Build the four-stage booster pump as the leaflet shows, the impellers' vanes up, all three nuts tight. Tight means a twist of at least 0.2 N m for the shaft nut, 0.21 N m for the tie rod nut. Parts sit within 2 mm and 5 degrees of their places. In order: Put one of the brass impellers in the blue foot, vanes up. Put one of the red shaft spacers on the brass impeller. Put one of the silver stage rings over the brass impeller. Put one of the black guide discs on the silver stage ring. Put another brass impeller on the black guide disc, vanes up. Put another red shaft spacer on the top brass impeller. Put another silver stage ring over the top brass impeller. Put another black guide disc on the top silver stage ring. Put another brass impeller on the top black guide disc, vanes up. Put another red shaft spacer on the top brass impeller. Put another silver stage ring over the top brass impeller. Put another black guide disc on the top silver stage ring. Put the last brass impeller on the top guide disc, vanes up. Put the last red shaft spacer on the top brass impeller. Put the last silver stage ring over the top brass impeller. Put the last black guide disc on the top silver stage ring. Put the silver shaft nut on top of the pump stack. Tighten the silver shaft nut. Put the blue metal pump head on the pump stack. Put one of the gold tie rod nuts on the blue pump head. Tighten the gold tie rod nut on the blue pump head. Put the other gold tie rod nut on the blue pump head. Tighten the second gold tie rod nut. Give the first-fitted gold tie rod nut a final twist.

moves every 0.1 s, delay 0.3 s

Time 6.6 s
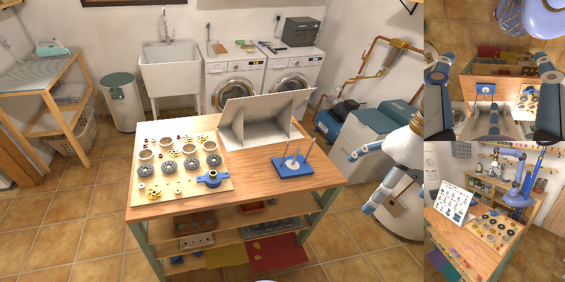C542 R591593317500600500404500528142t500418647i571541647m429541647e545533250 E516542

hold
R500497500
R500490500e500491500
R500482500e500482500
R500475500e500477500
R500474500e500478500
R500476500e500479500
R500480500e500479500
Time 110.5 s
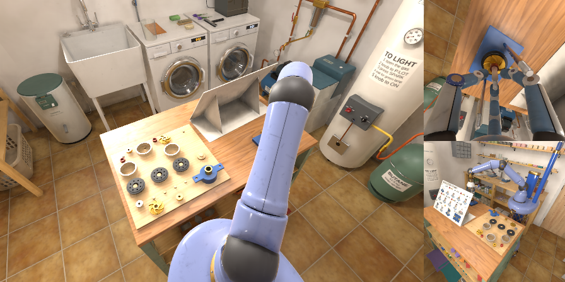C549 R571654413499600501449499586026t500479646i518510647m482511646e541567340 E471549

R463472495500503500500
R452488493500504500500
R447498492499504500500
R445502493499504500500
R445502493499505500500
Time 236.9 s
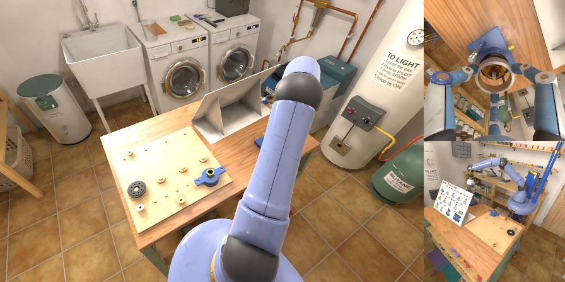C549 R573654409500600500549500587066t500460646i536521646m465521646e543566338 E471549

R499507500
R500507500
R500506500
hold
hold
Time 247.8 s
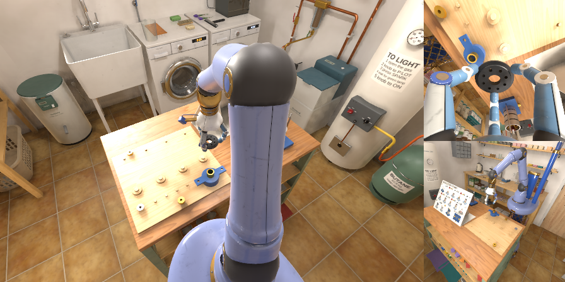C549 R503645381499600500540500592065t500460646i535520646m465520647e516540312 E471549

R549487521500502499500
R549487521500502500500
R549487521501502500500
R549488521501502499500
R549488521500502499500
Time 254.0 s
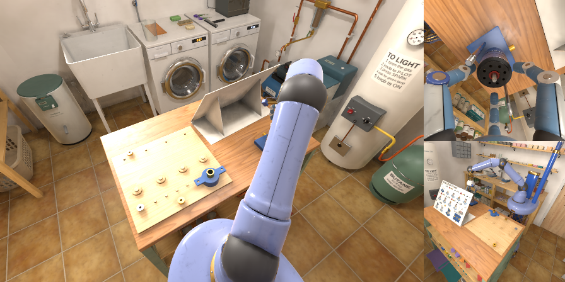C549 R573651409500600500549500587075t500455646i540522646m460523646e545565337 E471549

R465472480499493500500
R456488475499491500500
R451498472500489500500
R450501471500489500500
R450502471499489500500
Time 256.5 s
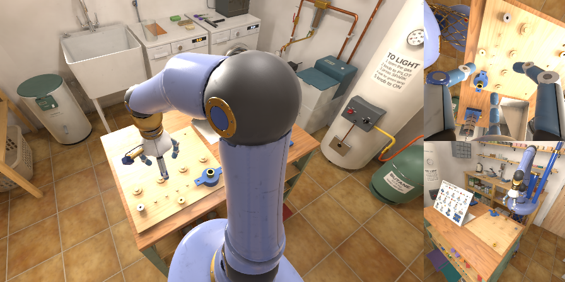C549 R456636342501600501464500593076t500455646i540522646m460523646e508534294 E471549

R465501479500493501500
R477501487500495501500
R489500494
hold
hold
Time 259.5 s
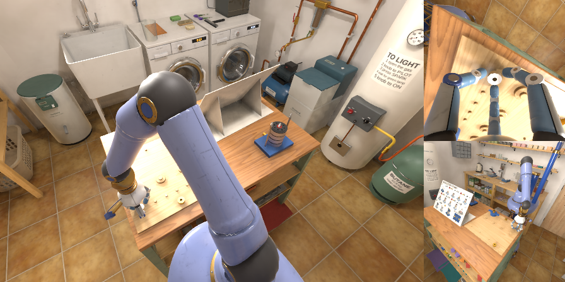C549 R434683330500600500449500586034t500475647i522512646m478513647e480554319 E471549

Rt500505500i496498500m504497500
hold
Rt500505500i496498500m504497500
Rt500505500i496498500m505498500
Rt500505500i496498500m505498500
Rt500501499i499499499m502499499
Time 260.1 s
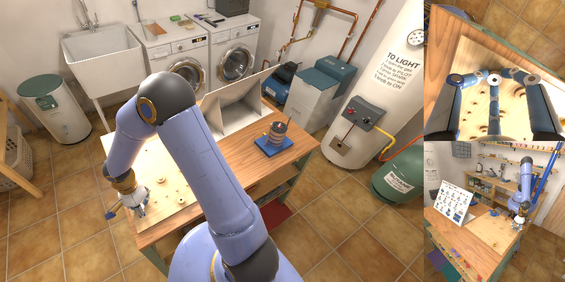C549 R434683330500600500449500586025t500480647i518511647m482510647e480554319 E471549

Rt500504498i494497497m505497497
Rt500507496i490494495m509494495
Rm510494495
Rt500507497
R500496500
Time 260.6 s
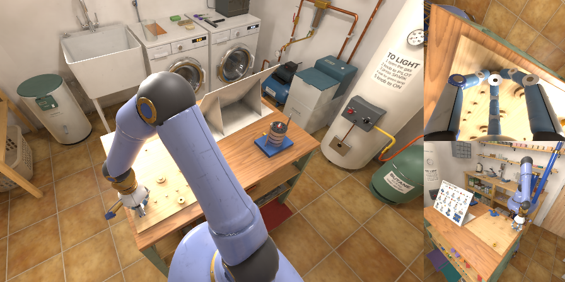C549 R434683330500600500449500586022t500482646i517510646m484509646e480554319 E471549

R500491500
R501484500
R501476500
R508469504
R520465512
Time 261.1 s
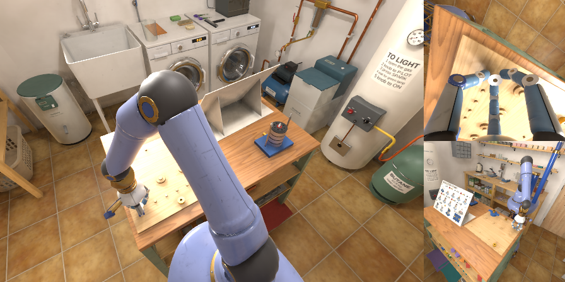C549 R434679330500600500449500586021t500482646i517510646m484509646e482552318 E471549

R532469519
R541478524
R545484526
R546486527
R547487527
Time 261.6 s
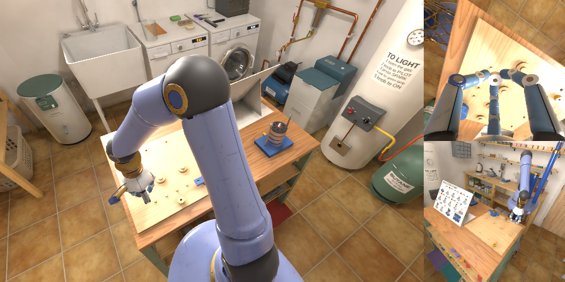C549 R446664337500600500449500586021t500482646i517510646m484509646e497543312 E471549

R547487527
R546487527e524494494
R546486527e522495495
R546486528e519496495
R546486527e517498495
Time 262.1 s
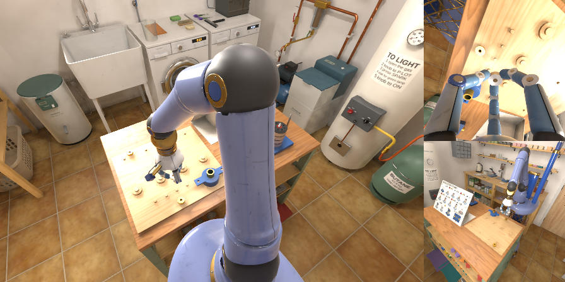C549 R471657351499600500449500586021t500482646i517510646m484509646e511538308 E471549

R546487527
R546487527
R547486527
R547486527
R546487527
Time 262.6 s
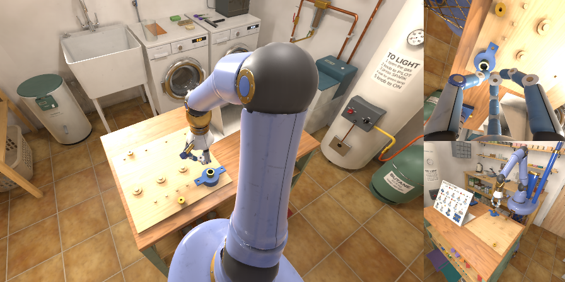C549 R495650365499600500450500586021t500482646i517510646m484509646e521537306 E471549

R546487527
R546486527501499499500
R546486526
R546487526
R546487527m510496495
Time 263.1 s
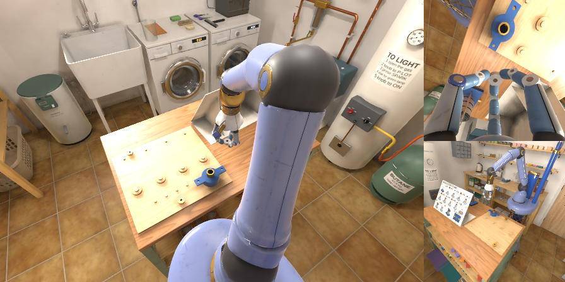C549 R519643379500600500449500586021t500482646i517510646m484509646e528539309 E471549

R546487527500500500500e521513515
R546486527e522514516
R547486527e521516517
R546487527
R546488526
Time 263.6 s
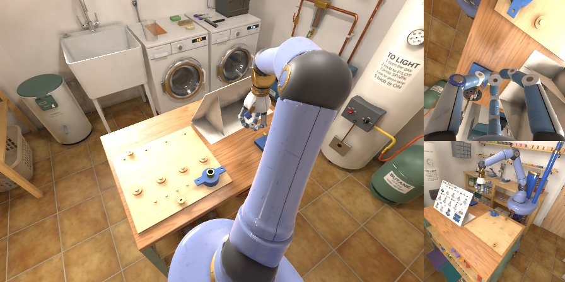C549 R543636393500600499449500586021t500482646i517509646m484509646e538545317 E471549

R546487526
R540488523
R531491519
R520494513
R509497506
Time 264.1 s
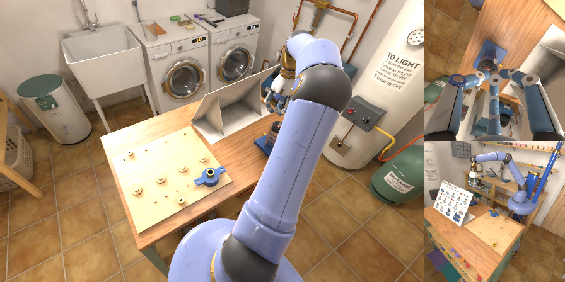C549 R567629406500600499449500586021t500482646i517509646m484509646e548557328 E471549

hold
hold
R501508499
R502517499
R502524499
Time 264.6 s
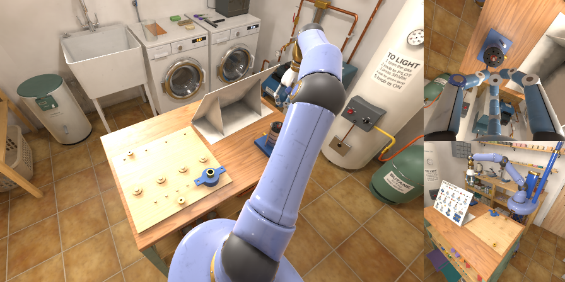C549 R572628410500600500449500586021t500482646i517509646m484509646e550562332 E471549

R502524500
R501522500
R501518500i489496495m509496496
R500511499
hold
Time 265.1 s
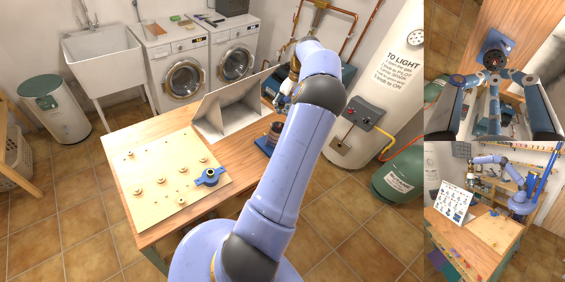C549 R573639409500600500449500586021t500482646i517509646m484509646e551563332 E471549

R500499500
hold
hold
R500508500
R500517499
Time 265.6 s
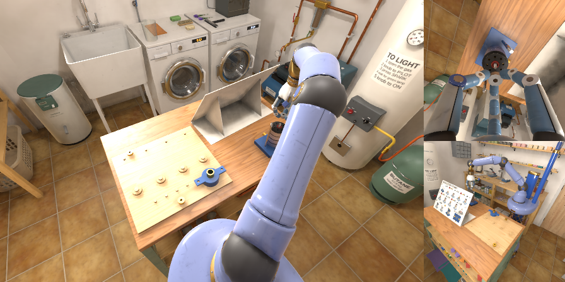C549 R573642409500600500449500586021t500483646i517510646m484509646e552564332 E471549

R500520500
R500515500
R499508500
hold
hold
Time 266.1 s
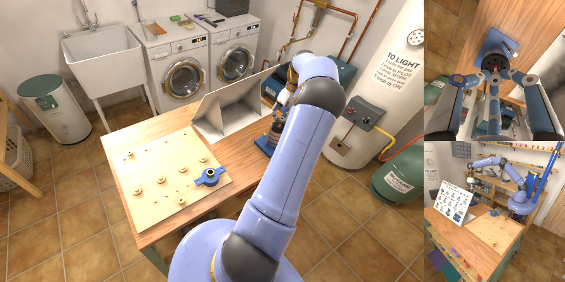C549 R573649409500600500449500586021t500483646i517510646m484509646e552565333 E471549

hold
R500501500
R500503500
R500505500
R500505500
R500505500
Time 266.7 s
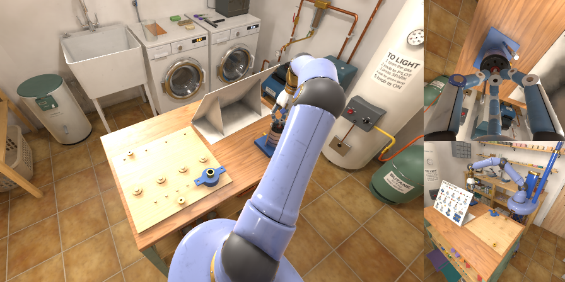C549 R573650409500600500449500586021t500483646i517510646m484509646e552566334 E471549

R500504500i490494495m510497496
R500504500
R500505500
R500505500
R500505500
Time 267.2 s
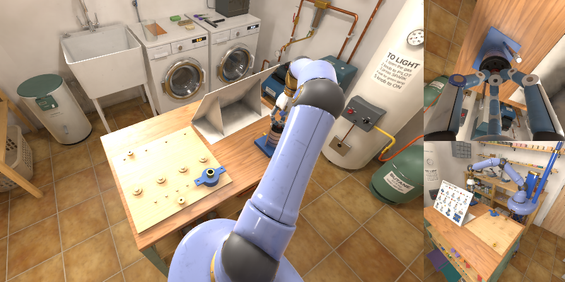C549 R573652409500600500449500586021t500483646i517510646m484509646e553566334 E471549

R500504500
hold
R500500500
hold
R500500500t500506498i489496496m510496496
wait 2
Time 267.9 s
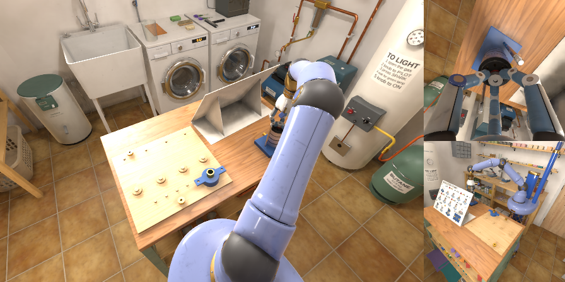C549 R573654409500600500449500586021t500483646i517510646m484509646e553567334 E471549

hold
Rt500503499i494497498m505497498
Rt500501500i499500500m501500500
Rt500499500i501500500m499500500
Rt500498500i501501500m499501500
Rt500498500i502501500m498501500
Rt500498500
hold
Rt500498500i500500499
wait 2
R500498500
R500494500
R500490500i500500501
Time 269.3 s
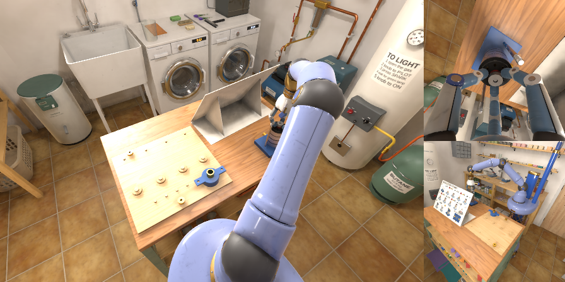C549 R573654409500600500449500586028t500478647i519511646m481511647e553567334 E471549

R499489500m499500500
R499491500501492500500
R500496500501473500500
R500499500500458500500
R501500500500453500500
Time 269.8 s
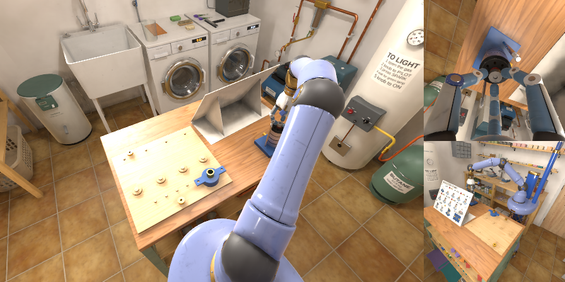C549 R573651409500600500448500585029t500478647i520511647m481511647e552565333 E471549

R500500500500452500500
R500500499500452499500
R500500500500460499500
R500500500500479500500
hold
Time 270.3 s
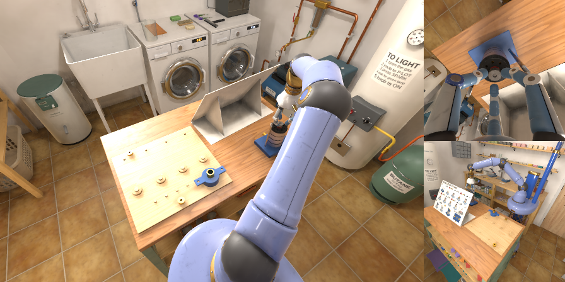C549 R573650409500600500403500525029t500478647i520511647m480511647e556567332 E471549

hold
R500499500500477500500t500503500i497499500m503499500
R500499501501454500500t500506500i495497500m505497500
R500500501501444500500i495497500m505497500
R499500500500447500500t500502499i498499499m502499499e512507497
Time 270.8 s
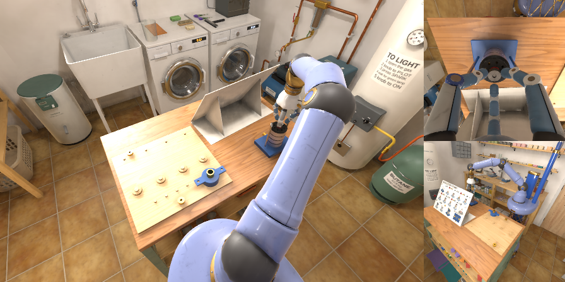C549 R573650409500600500400500495029t500478647i520511647m480511647e558568332 E471549

R500500499500466500500t500505498i493496497m507497497
R501500500500487500500t500502500i498499500m502499500
R500500500t500502500i496498499m503498499
Rt500504498i494497497m506496497
R500501500t500499501i501501501m499500501
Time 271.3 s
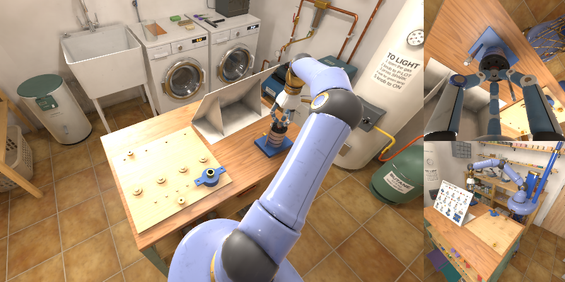C549 R573650409500600500434500425013t500486646i512507646m487507645e562570331 E471549

R500506500t500498501
R500511500500504500500i504502502
R500509500500523500500
R500508500500544500500m498502501
R500508501500555500500i503503502m497502502
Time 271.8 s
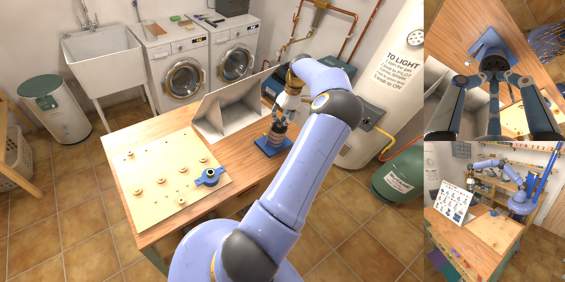C549 R573651410500600500434500425011t500486646i511506646m489506646e562571331 E471549

R500508501499558500500i503504503m496502503
R500508501499559501500i503505503m495502503
R500508501499559501500i504505504
R500508501499558500500i504506504m494503504
R500508501499558500500m493503504
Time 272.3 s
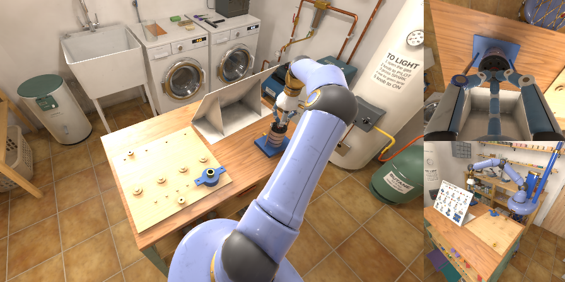C549 R573651410500600501400500498010t500485646i511505644m490506645e557568333 E471549

R500508501499558500500i505507504e492500504
R500508501499558501500i505508505m492503505
R500508501499559501500t500499501i506508505m491503505
R500508501499559501500i506509505
R500509501499558500500i507509505m490504505
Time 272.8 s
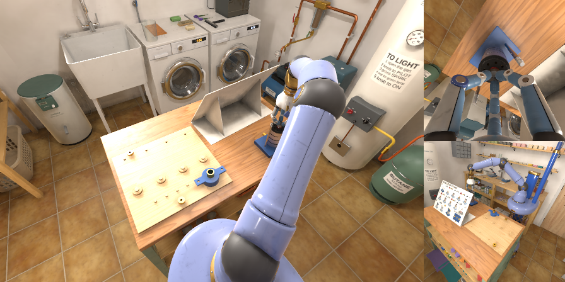C549 R573651410500600501448499585010t500485646i511505645m490507645e552566335 E471549

R500509501499558500500t500501500i508509505m490504505
R500509501499558501500i508509505m489504505
R500509501499559501500i509509505
R500509500499558501500i509510505m488504505
R500509500499558501500i510510505
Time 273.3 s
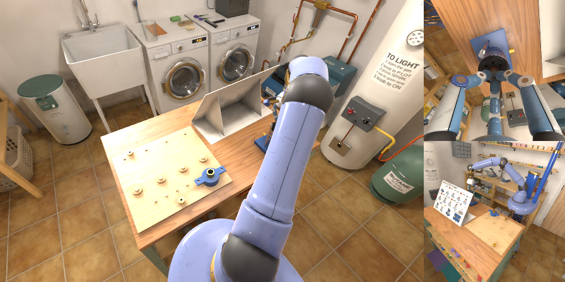C549 R573651410501600501548499588011t500485647i511506646m489507646e546565337 E471549

R500510500499558501500i511509505m487504505
R501510500499559501500
R500510500499558501500i512508505m486503505
R500510500499559501500
R500510500499559501500i512508505m485503505e492505506
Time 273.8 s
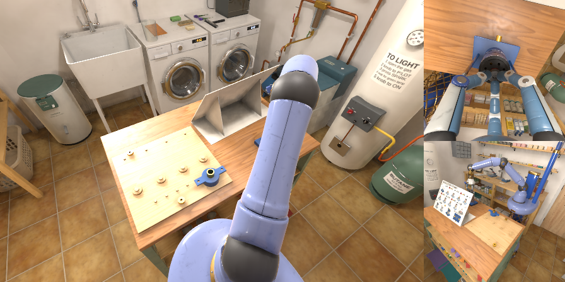C549 R573651410500600501600500503011t500485647i511508646m489508646e540565339 E471549

R500510500499558501500i512508505m485503505e493505506
R500510500499558501500i513508506m485503506
R499509500499554501500m485504506
R499504500499535501500m485504506
R499499499499511501500i513508505m485504505
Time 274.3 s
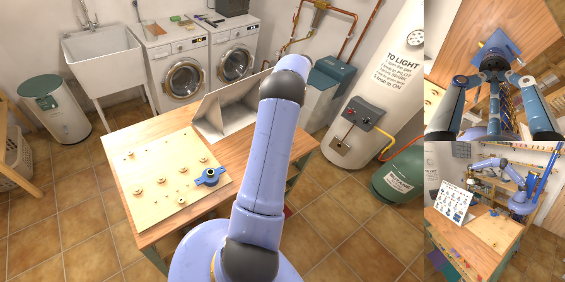C549 R573651410501600501553501415012t500485647i511508646m488507646e534566342 E471549

R500499499500480500500m502500499
R500499500501457500500i503502501m509498497
R500498500501445500500i492495497m511497496
R501499500500443500500i490493496m507498497
R501500500500442500500
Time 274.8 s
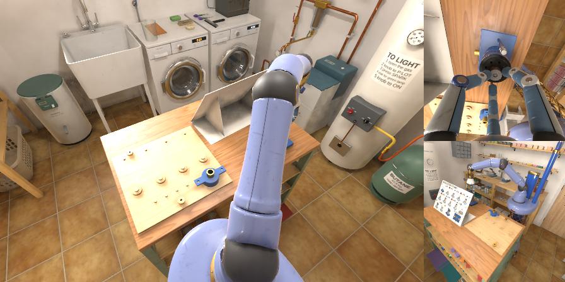C549 R573650409500600500535500406028t500485647i523515651m478510650e534565341 E471549

R500500500500442500500
R500500500501443500500
R500500500501443500500
R500500500501443500500
R500499500500442499500e514500494
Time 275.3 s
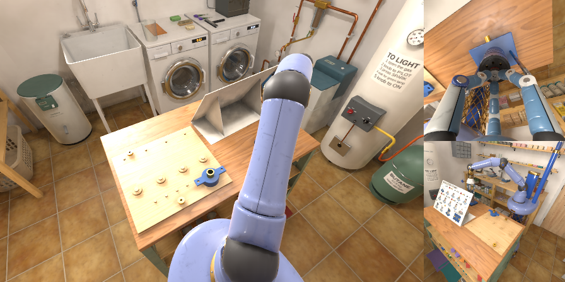C549 R573650410500600500599500483015t500485647i514508647m487508647e539565339 E471549

R501499500500443499500
R501500500500443500500
R500501499500443500500
R500500499500443500500
R500499500500443500500
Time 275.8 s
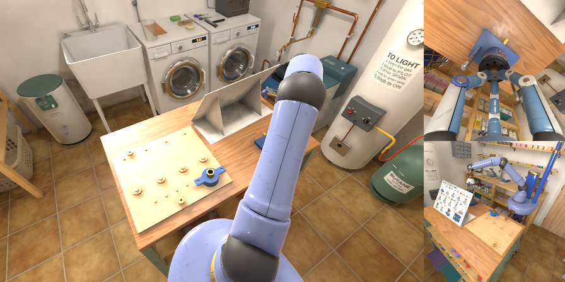C549 R573650410501600500565499576015t500485647i514508647m487508647e546565336 E471549

R500500500500442500500
R500501500500442500500
R500500499501443500500
R500500500501443500500
R501500500500443499500
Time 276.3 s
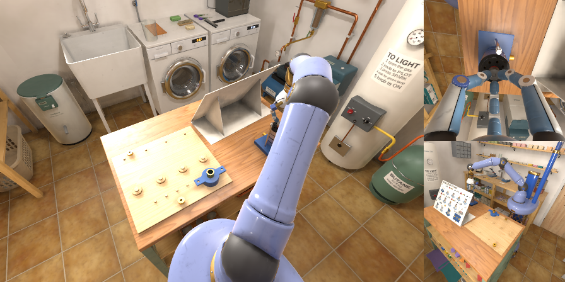C549 R573650410500600500466500594015t500485647i514508647m487508647e551565334 E471549

R501500500500443499500
R500500500500443500500
R500500499500443500500e514505495
R500500500500442500500
R500500500501443500500
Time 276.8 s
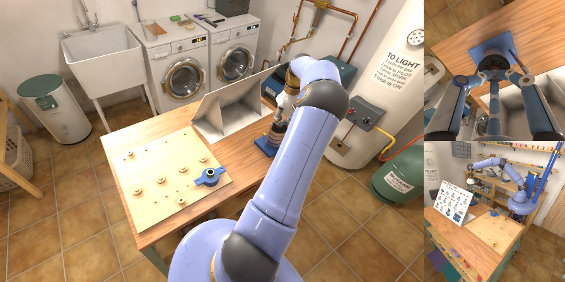C549 R573650410500600500402500519015t500485647i514508647m487508647e556567332 E471549

R500500500501447500500
R500500499500466500500
R500500500500487500500
hold
hold
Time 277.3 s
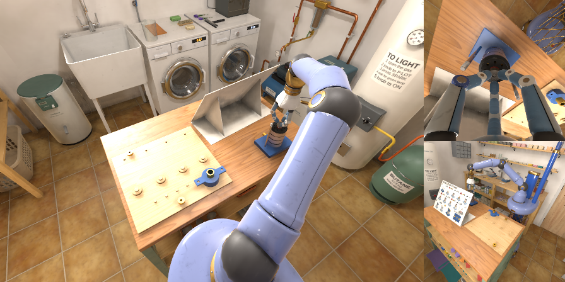C549 R573650410500600500430500428015t500485647i514508647m487508647e561570331 E471549

R500505500500500500500
R500511500500504500500
R500509500500523500500
R500507500499544500500i499500499
R500507500499555500500t500499500
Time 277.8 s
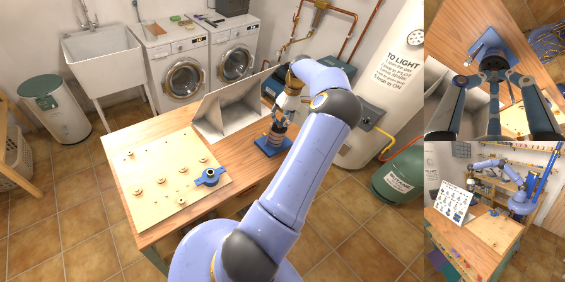C549 R573652410500600501433500426014t500486647i514508647m487508646e562570331 E471549

R500507500499558500500
R500507500499559501500t500499500
R500507500499559501500m499499501
R500507500499558501500i498501500e492499504
R500507500499558500500e492500504
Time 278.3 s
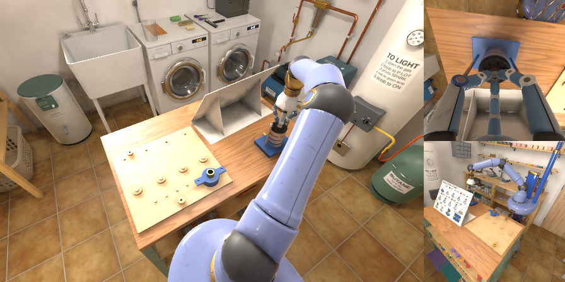C549 R573652410500600501400500509014t500485646i514507646m488508646e557567333 E471549

R500507500499558501500t500504499i494498498m503497499
R499507500499558501500t500505498i492497497m505496498
R499507500499558501500
R500507500499559501500t500504498i492497496m506495497
R499507500499559501500
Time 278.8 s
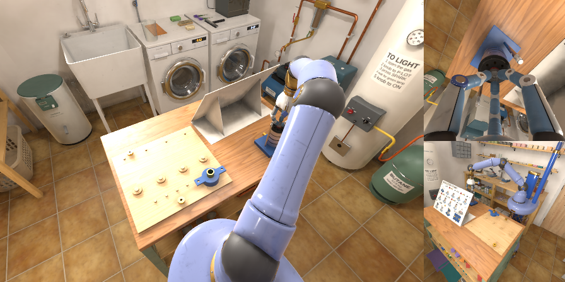C549 R573652410500600501457499590012t500487645i514506646m488508646e551565335 E471549

R499507500499558501500
R499507500499558501500
R499507500499558501500t500505498i491496496m507494497
R499507501499558501500i490496495m507494496
R498507501499559501500
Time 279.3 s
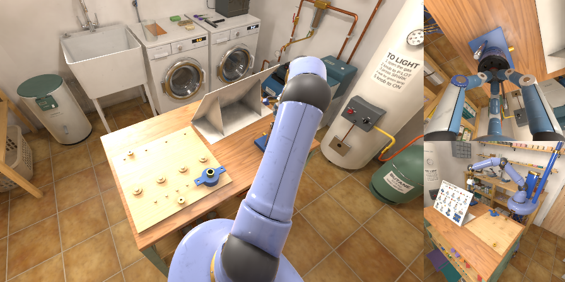C549 R573652410500600501557499583012t500487645i514506646m488508645e545565337 E471549

R498507501499559501500
R498507501499558501500
R498507501499558501500e492503505
R498507501499558500500
R498507501500558500500
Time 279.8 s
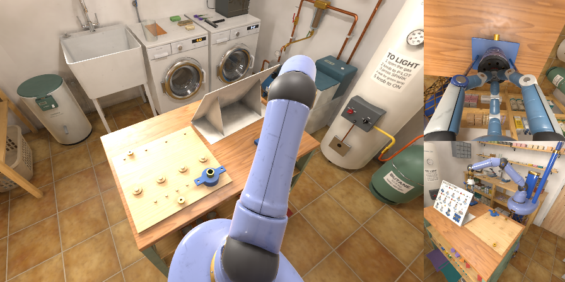C549 R573652410500600500600500493012t500487645i514506646m488508645e539565340 E471549

R498507501500558501500
R498507501500559501500
R498506502499555501500
R498501501499535501500
R498496501499510500500
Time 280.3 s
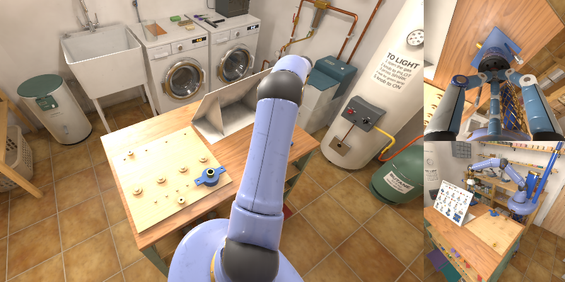C549 R573652410500600501544501410012t500487645i514506646m488508645e534566342 E471549

R498495501500480500500
R499496501501456500500
R500499500501445500500t500495503i504503503m495503504
R501500500501443500500t500494503i506504504m494504504
R500499500500442499500
